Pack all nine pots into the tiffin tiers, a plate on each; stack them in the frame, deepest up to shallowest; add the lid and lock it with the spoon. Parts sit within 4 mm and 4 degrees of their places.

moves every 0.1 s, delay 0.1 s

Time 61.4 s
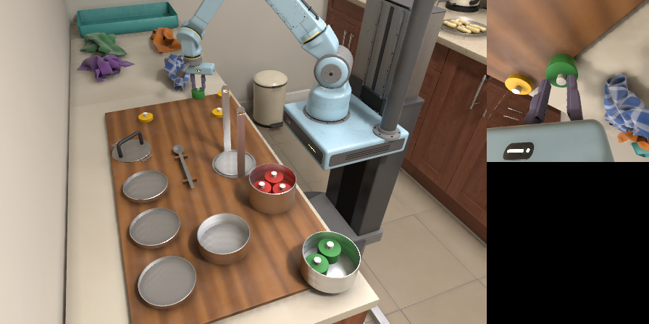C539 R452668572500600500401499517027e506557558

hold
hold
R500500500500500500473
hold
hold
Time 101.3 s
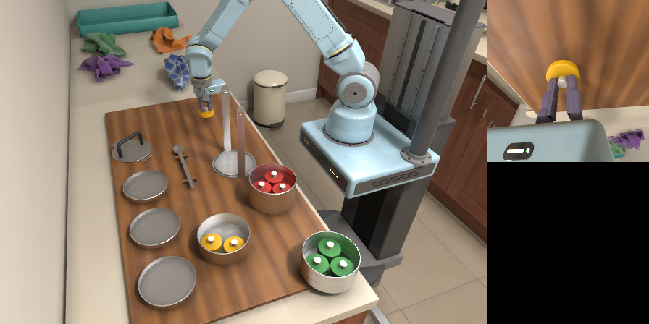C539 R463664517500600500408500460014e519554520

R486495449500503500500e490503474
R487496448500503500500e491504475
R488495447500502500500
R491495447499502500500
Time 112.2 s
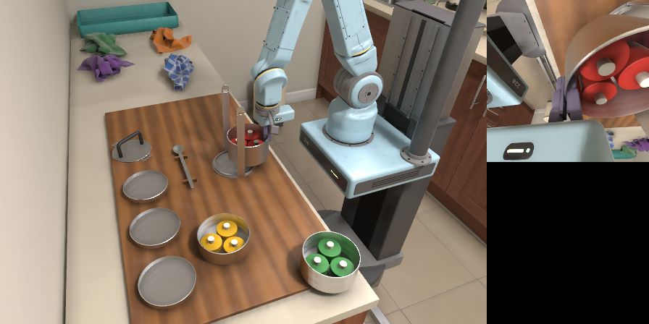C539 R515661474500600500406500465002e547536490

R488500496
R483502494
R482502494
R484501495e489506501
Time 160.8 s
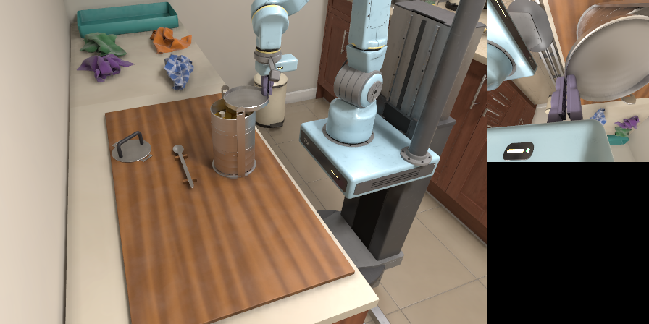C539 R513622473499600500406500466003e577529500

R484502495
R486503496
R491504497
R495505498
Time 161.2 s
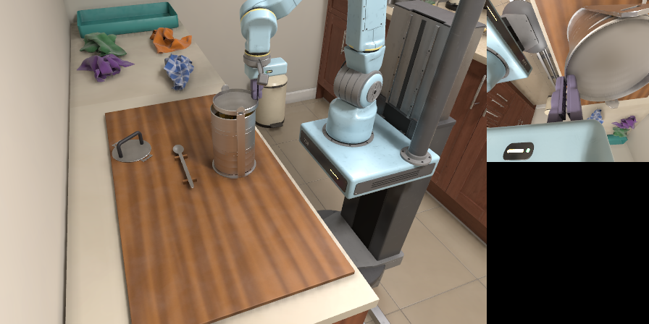C539 R506624470499600500406499466003e571529495

R498506499
R500506500
hold
hold
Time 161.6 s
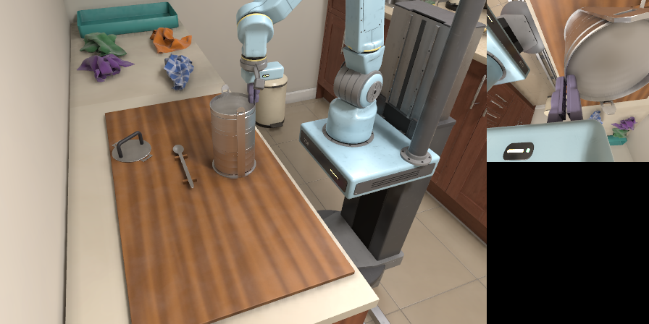C539 R504626470499600500406499466003e569530494

hold
hold
R500500500500500500510
R500500500500500500507
hold
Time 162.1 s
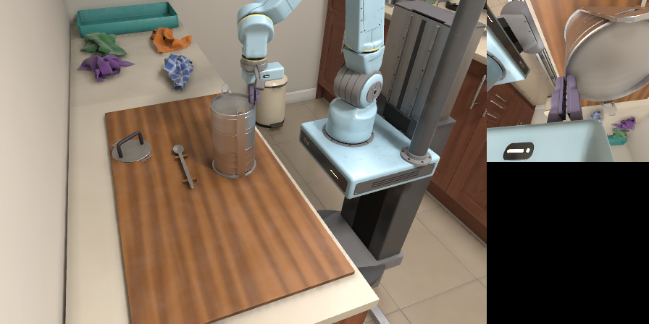C539 R504626470499600500406499466003e569530494

hold
hold
hold
R499491500
R497481499
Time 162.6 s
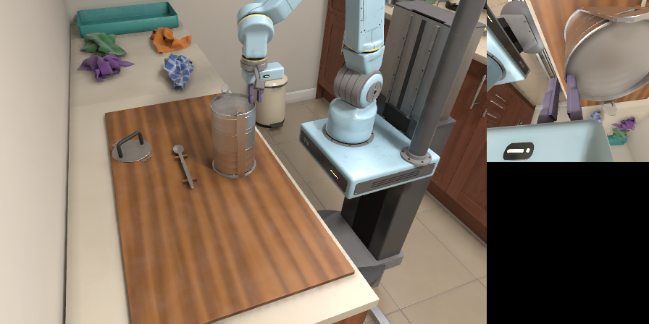C539 R504626470499600500406499466013e569530494

R493472500500497500500
R486468502500493500513
R476473504500489500500
R469483504500485500500
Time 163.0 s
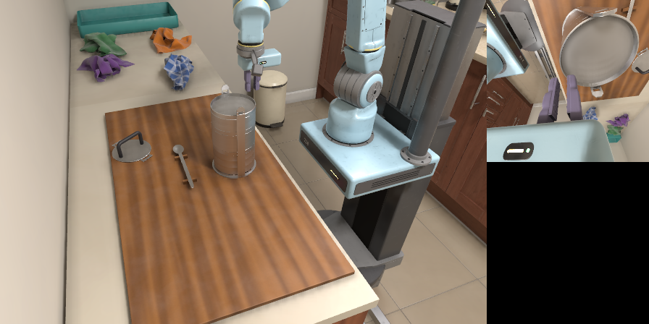C539 R501615470499600500408499462013e572529496

R465494504500482500500
R467501504500481500500
R468504505500481500500
R469506504500481500500
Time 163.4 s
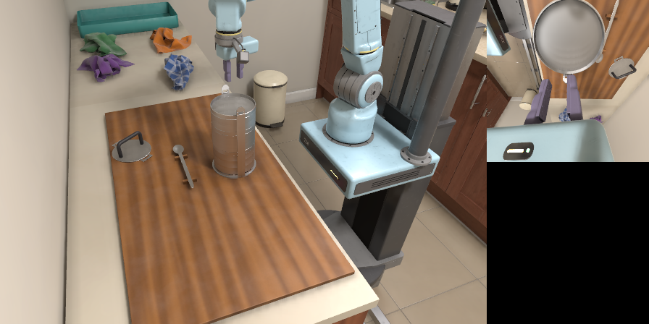C539 R486611472499600500422499437026e559532490

R470508504500480500500
R469509504500480501500
R469508505500481501500
R470508505500481500500
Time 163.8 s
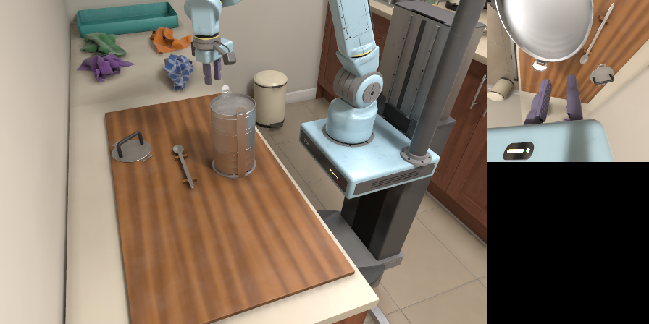C539 R474614473499600499441499419026e550536488

R470508504500481500500
R469508504500481501500
R469508504500481501500
R469508504501481500500
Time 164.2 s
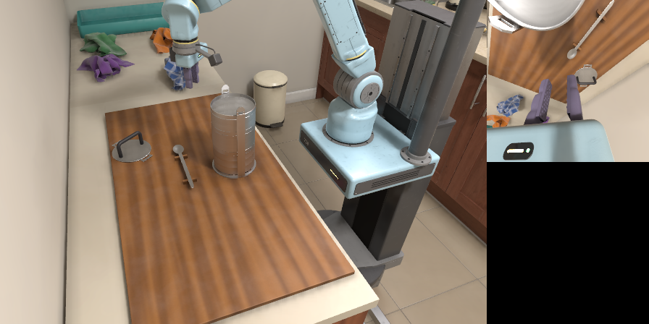C539 R461617475499600499466499406026e538541487

R470508504501481500500
R470508504500481500500
R470508505499481500500
R470508505500481500500
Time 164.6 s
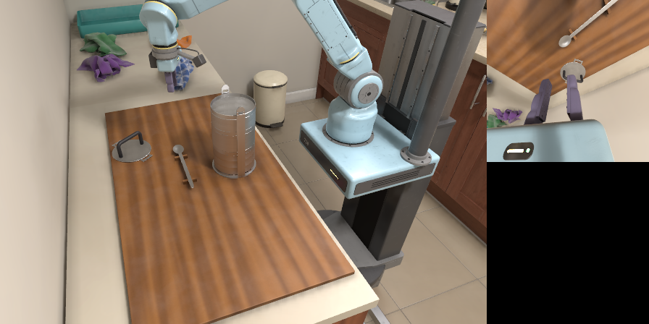C539 R447621477500600500495500400026e526549487

R469509505500481501500
R470509503500481501500
R470510504500481500500
R471513504500481500500
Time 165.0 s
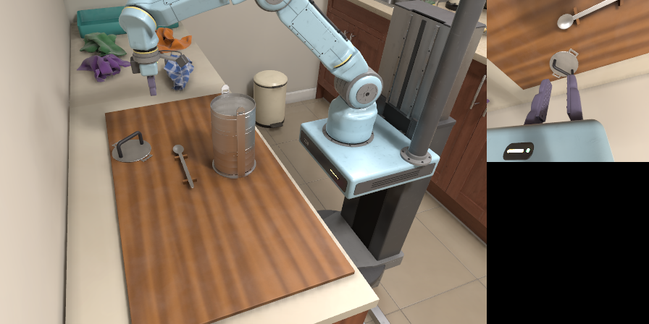C539 R434625478500600500524500403026e514559489

R473516504500481501500
R474518504500481501500
R476521503500481500500
R479525502500481500500
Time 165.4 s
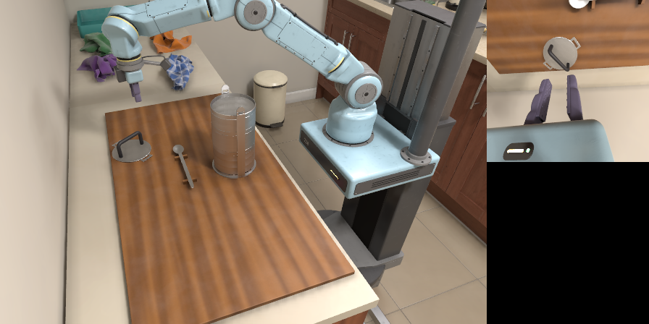C539 R422631480500600500551501414026e503572491

R483527502500481500500
R486531502500481501500
R488538502500483501500
R491540501500486500500
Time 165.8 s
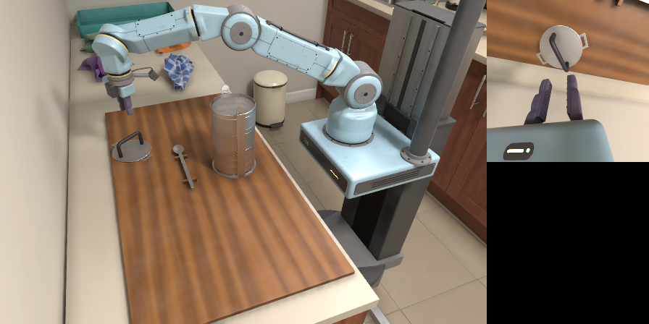C539 R414643481500600501573500432026e495584492

R495533501500492500500
R498522501
R500510500
R500504499500500500500
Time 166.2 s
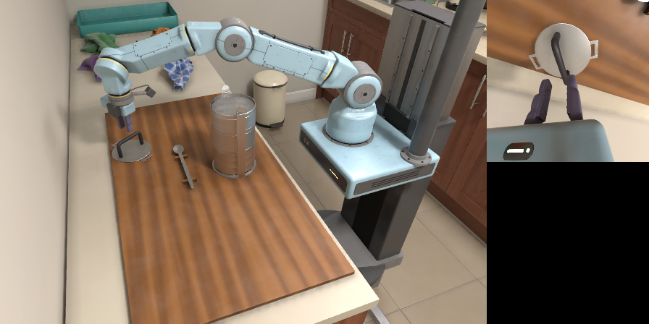C539 R412657481500600501582501443026e492592492

hold
R500499500
hold
R500501501
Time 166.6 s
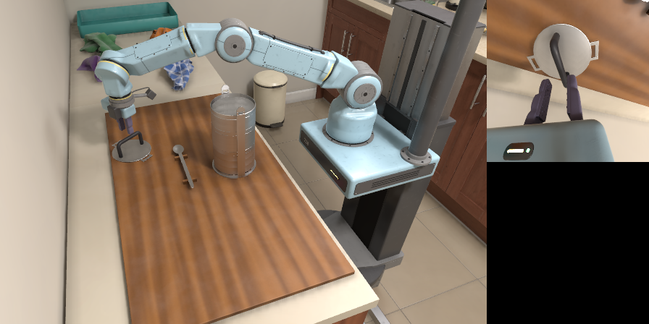C539 R412658481500600501582500443026e491592492

R500505501
R499511501
R498516501
R498517501
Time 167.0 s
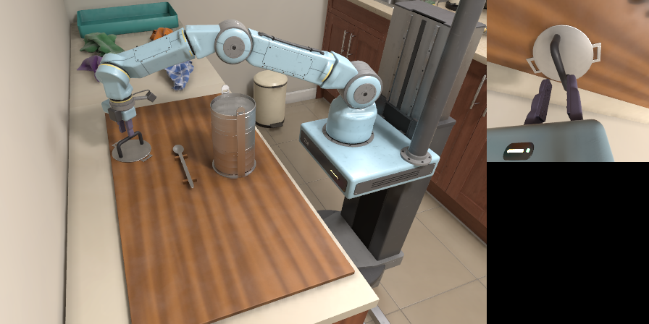C539 R411661481500600501582500443026e491593493

R499514501
R499510500
hold
hold
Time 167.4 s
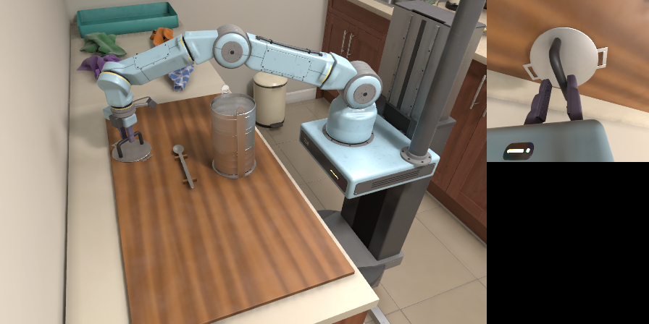C539 R411667482500600500582500443026e490596493

R500500500500500500474
hold
hold
hold
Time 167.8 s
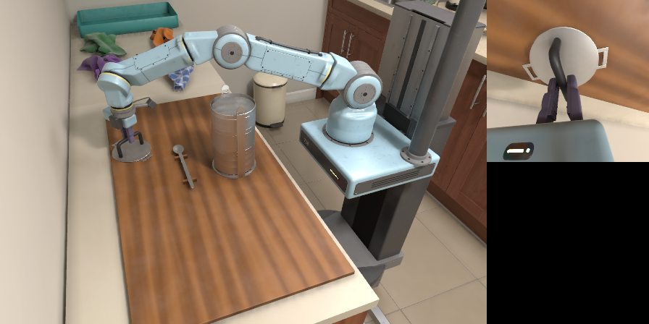C539 R411667482500600500582500443011e490597493

hold
hold
R501491500
R501479500
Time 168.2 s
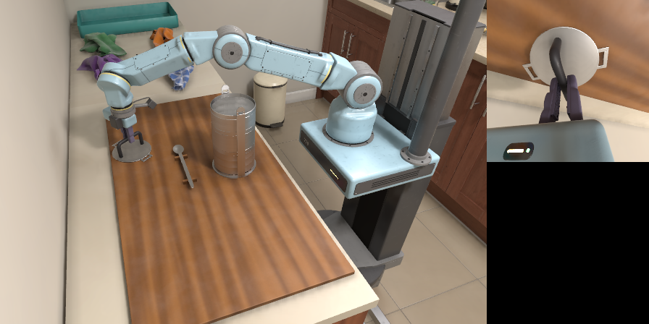C539 R411667482500600500582500443011e490597493

R504464499500502501500
R508453498500504500500
R515448497500506500500
R521450495500508500500
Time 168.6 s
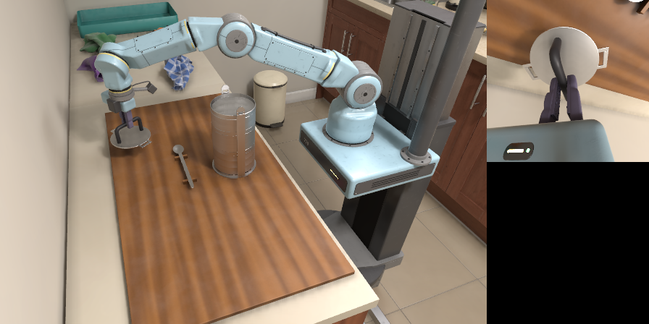C539 R413650481499600500579501439011e493589492

R528455494500509500500
R534459492500510499500
R540464490500510499500
R543468489500509500500
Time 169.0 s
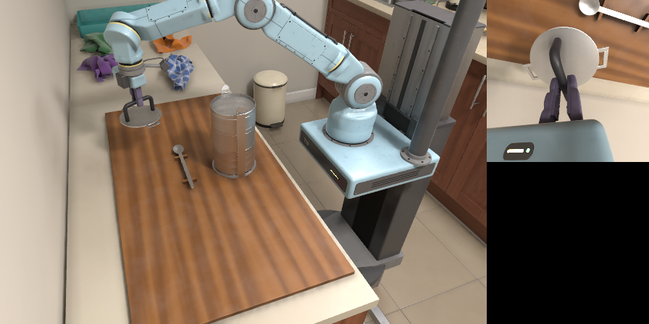C539 R426631478500600500570500429011e504570492

R545471489500509500500
R546472489500509500500
R546472489500509499500
R546472489500509499500
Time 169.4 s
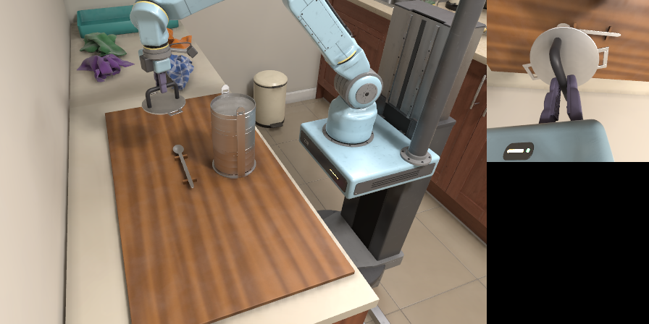C539 R446619474499600500560501420011e522551490

R545473489500510499500
R546472488500510500500
R546472489501509500500
R547473489501509500500
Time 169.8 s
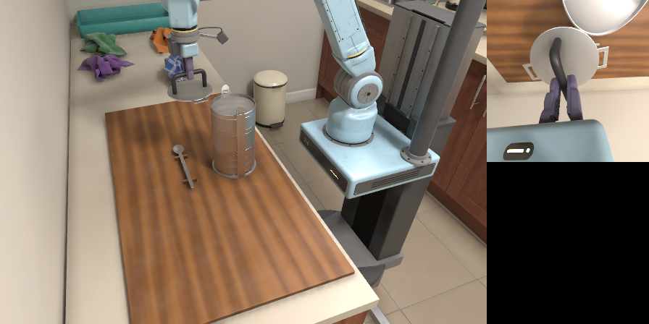C539 R468605469499600500546501411011e546537491

R547478488500509499500
R545484488500508499500
R537497491500505500500
R527509493500503500500
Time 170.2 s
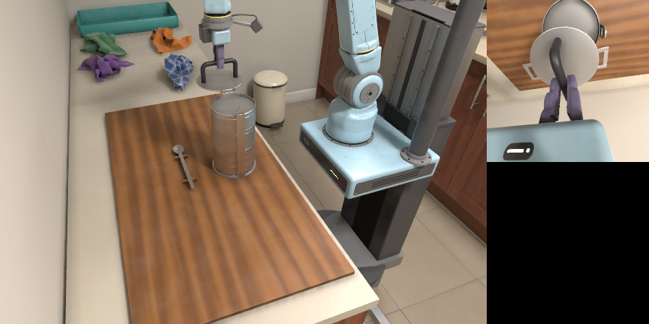C539 R485598465499600500536501407011e559532493

R515516496
R506516498
R501510499
hold
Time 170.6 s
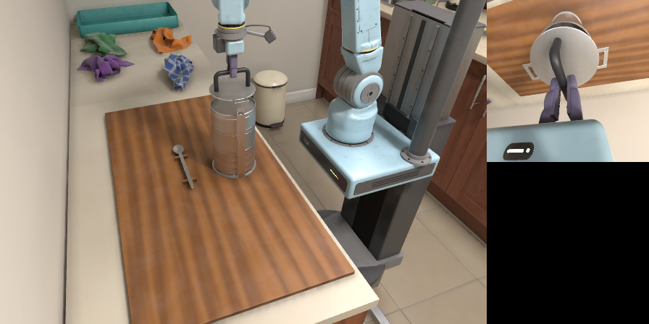C539 R491605464500600500534500406011e564531494

hold
hold
R500504500
R500508500
R500511500
